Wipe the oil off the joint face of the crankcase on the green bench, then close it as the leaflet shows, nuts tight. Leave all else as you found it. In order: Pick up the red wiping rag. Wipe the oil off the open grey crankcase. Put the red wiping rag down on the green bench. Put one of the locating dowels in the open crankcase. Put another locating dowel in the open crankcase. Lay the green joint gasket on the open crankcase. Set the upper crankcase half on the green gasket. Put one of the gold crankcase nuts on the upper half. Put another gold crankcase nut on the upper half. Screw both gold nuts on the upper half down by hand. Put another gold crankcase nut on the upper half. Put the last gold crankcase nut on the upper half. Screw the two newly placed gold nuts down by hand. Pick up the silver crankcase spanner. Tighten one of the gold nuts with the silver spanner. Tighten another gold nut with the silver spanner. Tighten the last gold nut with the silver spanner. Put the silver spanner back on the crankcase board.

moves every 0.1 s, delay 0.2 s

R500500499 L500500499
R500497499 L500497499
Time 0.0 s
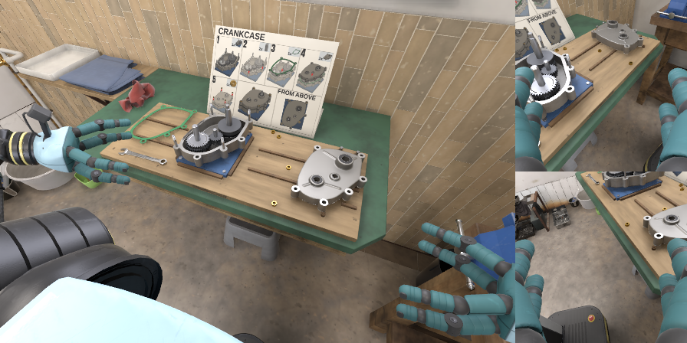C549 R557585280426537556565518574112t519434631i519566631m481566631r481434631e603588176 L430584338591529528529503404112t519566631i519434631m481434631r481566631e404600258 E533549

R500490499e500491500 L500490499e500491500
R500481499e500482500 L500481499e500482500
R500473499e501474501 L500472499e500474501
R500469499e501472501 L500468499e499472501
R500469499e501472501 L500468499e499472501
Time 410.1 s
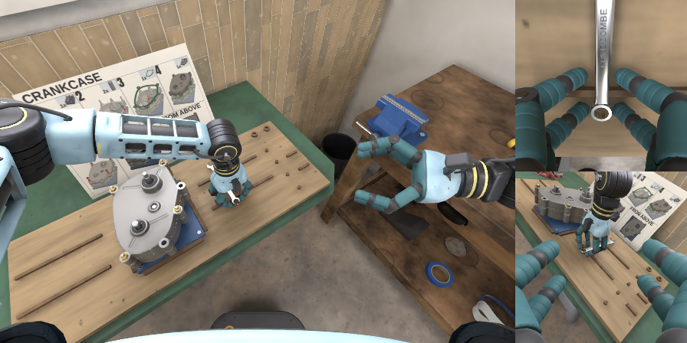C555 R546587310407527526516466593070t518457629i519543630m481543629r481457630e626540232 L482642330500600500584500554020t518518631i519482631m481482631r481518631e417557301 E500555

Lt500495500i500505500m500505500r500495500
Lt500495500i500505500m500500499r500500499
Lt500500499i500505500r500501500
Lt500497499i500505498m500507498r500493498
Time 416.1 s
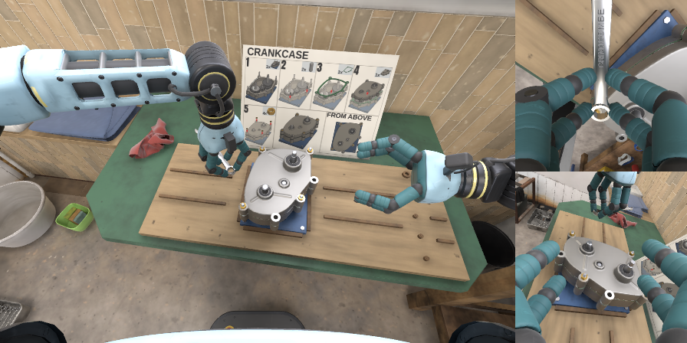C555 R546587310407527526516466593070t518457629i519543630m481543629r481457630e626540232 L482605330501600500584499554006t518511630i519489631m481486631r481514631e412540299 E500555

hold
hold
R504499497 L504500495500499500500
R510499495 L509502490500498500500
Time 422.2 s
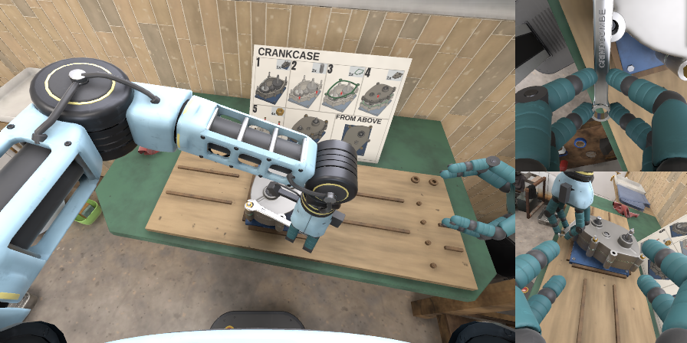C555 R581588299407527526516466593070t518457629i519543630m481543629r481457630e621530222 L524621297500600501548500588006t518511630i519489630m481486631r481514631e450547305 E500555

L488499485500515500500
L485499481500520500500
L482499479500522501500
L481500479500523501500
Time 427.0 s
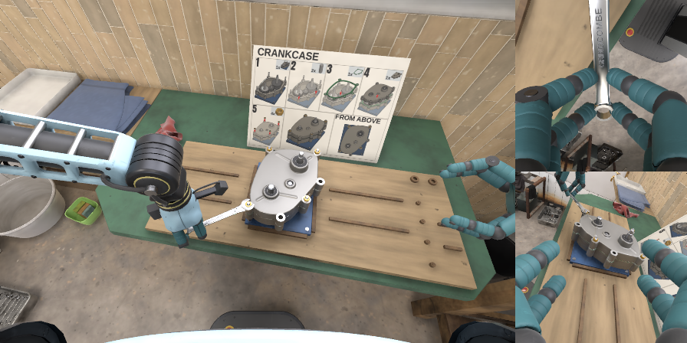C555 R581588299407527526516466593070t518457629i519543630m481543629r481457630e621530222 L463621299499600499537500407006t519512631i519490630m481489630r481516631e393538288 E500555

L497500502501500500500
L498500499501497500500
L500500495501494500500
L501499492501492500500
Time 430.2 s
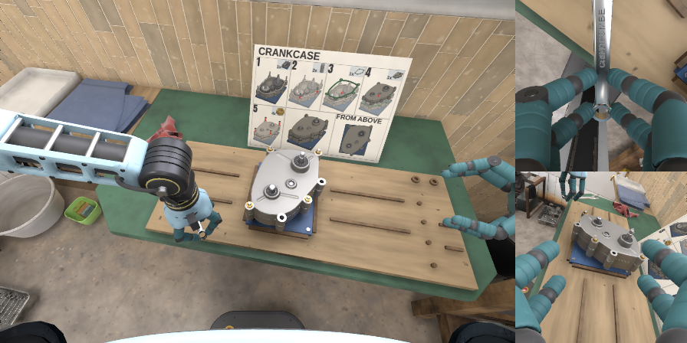C555 R582587299407527526516466593070t518457629i519543630m481543629r481457630e622530222 L468626302501600499581500559006t518512631i519490630m481487631r481515631e398542291 E500555

L511516508500467499500
L511516508500468499500
L511516508500468498500e512510508
L511515508500470498500
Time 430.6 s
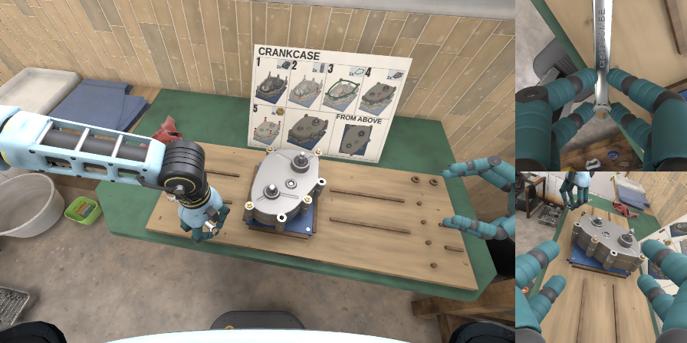C555 R582587299407527526516466593070t518457629i519543630m481543629r481457630e622530221 L472631305502600498556500583006t518512631i519490630m481487631r481515631e402546294 E500555

L509513507500473498500
L506509505501479499500
L504506503501486499500
L502503501
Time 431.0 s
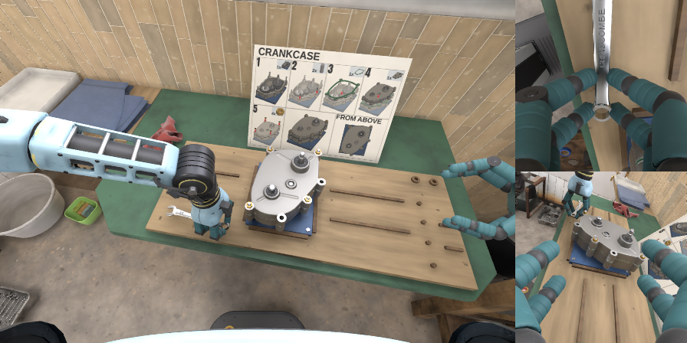C555 R582588299407527526516466593070t518457629i519543630m481543629r481457630e622530222 L475637308504600499525500597006t518512631i519490630m481487631r481515631e405550296 E500555

L500501500500497500500
hold
Li500536473m500537475
hold
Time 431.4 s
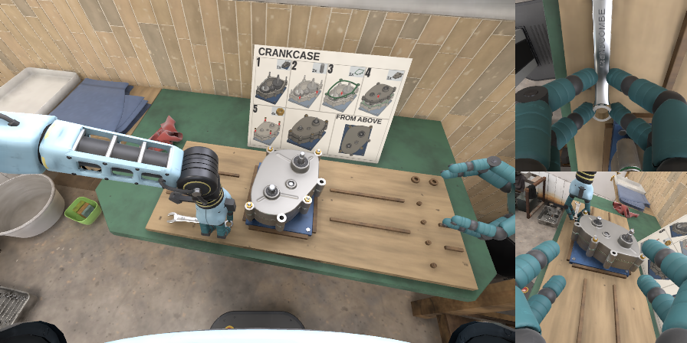C555 R582588299407527526516466593070t518457629i519543630m481543629r481457630e622530222 L476638308505600499515500599006t518512631i519490630m481487631r481515631e405551297 E500555

L499500499
L499502499
L499504499
L500507499
L499508499
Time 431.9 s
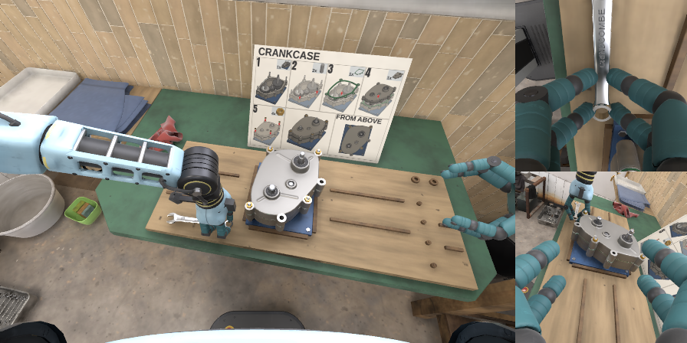C555 R582588299407527526516466593070t518457629i519543630m481543629r481457630e622530222 L476639308504600499515500599006t518512631i519490630m481487631r481515631e406551297 E500555

L499508499
L499507499t500481491i500529482m500530483r500467480
Lt500493497i500511495m500511495r500487495
L499502499t500501500i500499500m500499500r500501500
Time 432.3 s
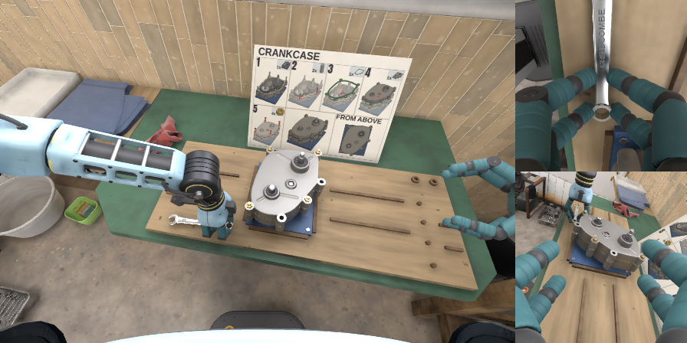C555 R582588299407527526516466593070t518457629i519543630m481543629r481457630e622530222 L476642308504600499515500599006t518512631i519489630m481487631r481515631e406553297 E500555

Lt500503500i500497500m500497500r500503500
Lt500505500i500496500m500496500r500505500
Lt500510500i500490500m500491500r500509500
Lt500509500
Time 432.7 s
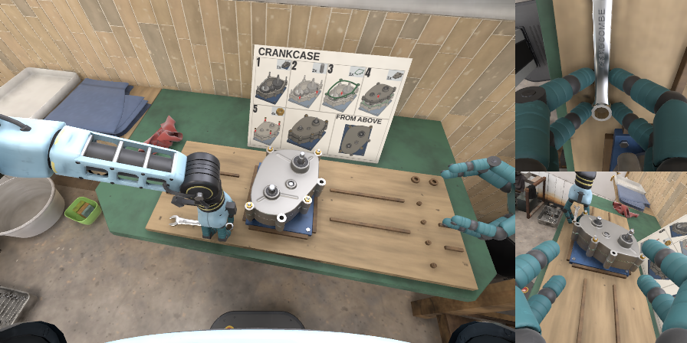C555 R582588299407527526516466593070t518457629i519543630m481543629r481457630e622530222 L476642308504600499515500599013t518515631i519486631m481483631r481518631e406553297 E500555

Lt500506500m500495500r500503500
hold
hold
hold
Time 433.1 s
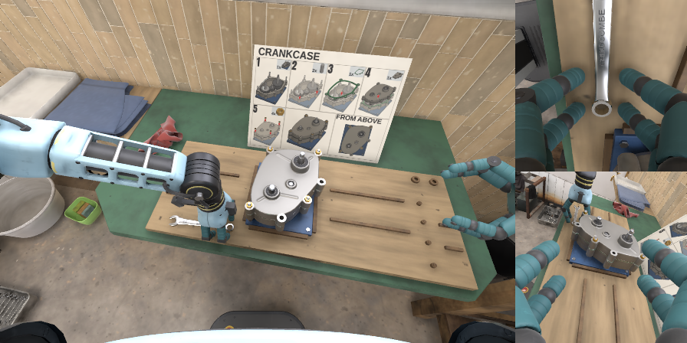C555 R582588299407527526516466593070t518457629i519543630m481543629r481457630e622530222 L476642308504600499515500599030t518523631i519477631m481477631r481524631e406553297 E500555

hold
L499493499
L499485499t500506500i500494500m500494500r500506500
L499471499500501500500t500518500i500482500m500482500r500518500
L498462500500503501500t500519500i500481500m500481500r500519500
L495460501500509502500
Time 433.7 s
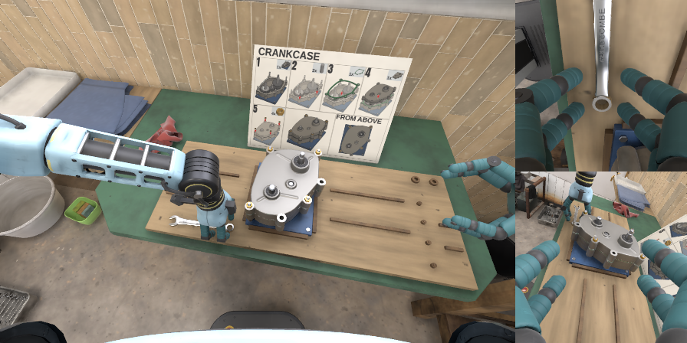C555 R582588299407527526516466593070t518457629i519543630m481543629r481457630e622530222 L476638308504600499516500599041t518529631i519472631m481472632r481528631e405551297 E500555

L491464503501516504500e496477496
L487472506502524506500
L485479508503529508500
L483483508503532508500
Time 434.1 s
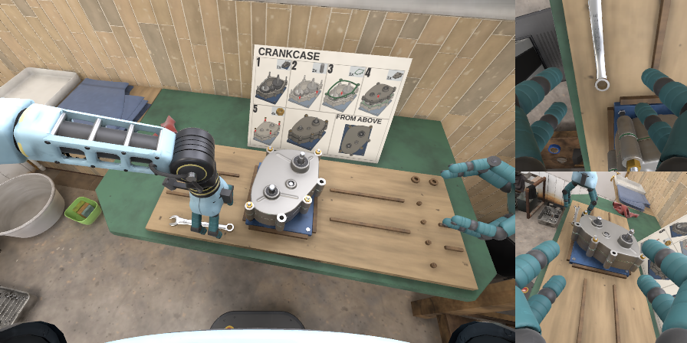C555 R582587299407527526516466593070t518457629i519543630m481543629r481457630e622530222 L474625310501600500531499595069t518543631i519458631m481458631r481542631e403543295 E500555

L482485508504533508500
L482485508505534507500
L482485508506534507500
L482484508507534506500e488487489
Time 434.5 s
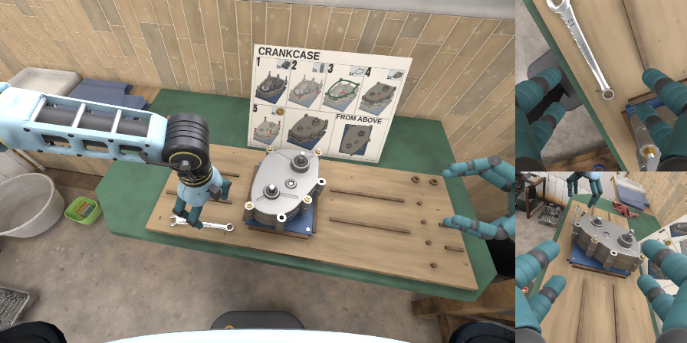C555 R582587299407527526516466593070t518457629i519543630m481543629r481457630e622530221 L468620313493600506565500576069t518543631i519458631m481457631r481543631e402539293 E500555

L482485507507534506500e486487487
L481484507508533505500
L481485507508533504500
L481484508508533503500
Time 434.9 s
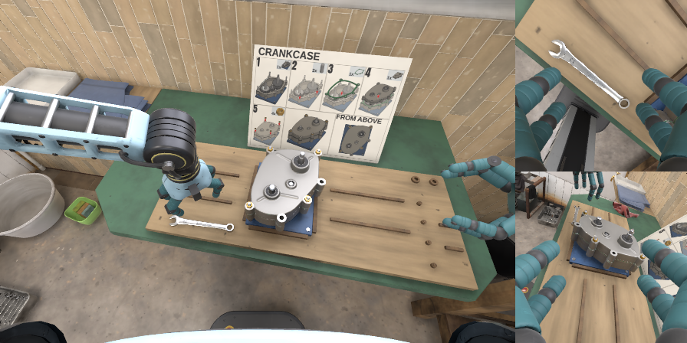C555 R582587299407527526516466593070t518457629i519543630m481543629r481457630e622530222 L462614316491598518590500544069t518543631i519458631m481457631r481543631e397535289 E500555

L481485508508534502500
L481485508509534501500
L481485507509534500500
L481485507509533500500
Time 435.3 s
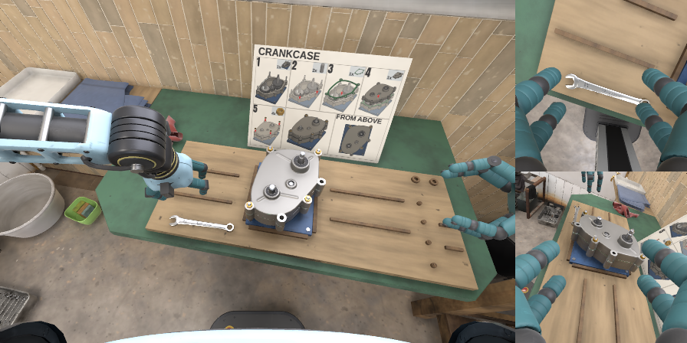C555 R582587299407527526516466593070t518457629i519543630m481543629r481457630e622530222 L456609319499595530600500505069t518543631i519458631m481457631r481543631e387535280 E500555

L480485508509533499500e474510457
L480485508509534498500e475514454
L481484509508534497500e478518455
L481485508508533496500e483521458
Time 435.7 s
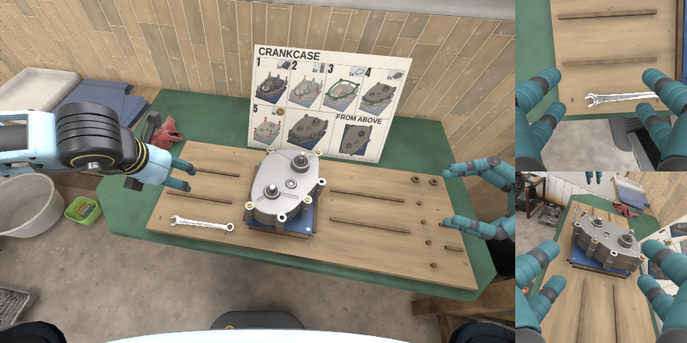C555 R582587299407527526516466593070t518457629i519543630m481543629r481457630e622530222 L450604323513592537594500466069t518543631i519458631m481457631r481543631e378539265 E500555

L482486508507531496500
L485489507506525496500
L490492505504518497500
L495496502
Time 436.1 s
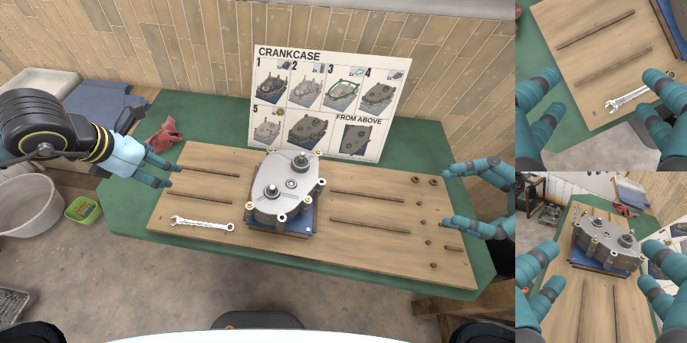C555 R582587299407527526516466593070t518457629i519543630m481543629r481457630e622530222 L445599326531588537576500435069t518543631i519458631m481457631r481543631e373546252 E500555

L498498500
hold
hold
hold
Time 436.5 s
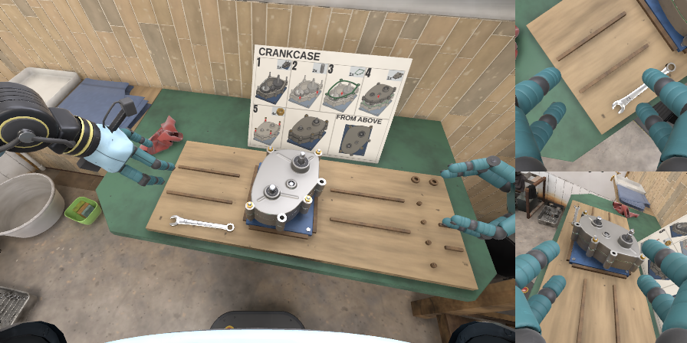C555 R582588299407527526516466593070t518457629i519543630m481543629r481457630e622530222 L444598326536587535570500429069t518543631i519458631m481457631r481543631e372547251 E500555

hold
hold
hold
hold
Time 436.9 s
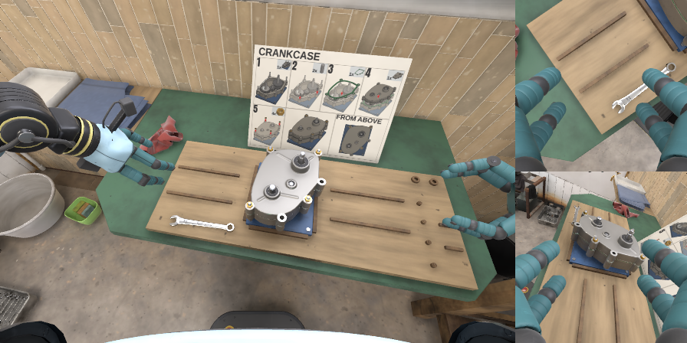C555 R582588299407527526516466593070t518457629i519543630m481543629r481457630e622530222 L444598326535587535570500429069t518543631i519458631m481457631r481543631e372547251 E500555

hold
hold
hold
hold
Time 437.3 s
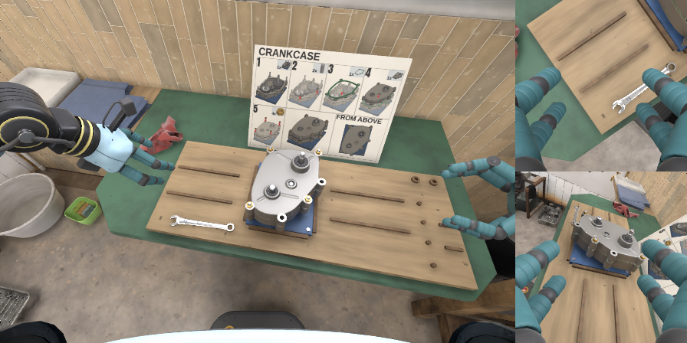C555 R582588299407527526516466593070t518457629i519543630m481543629r481457630e622530222 L444598326535587535570500429069t518543631i519458631m481457631r481543631e372547251 E500555

done
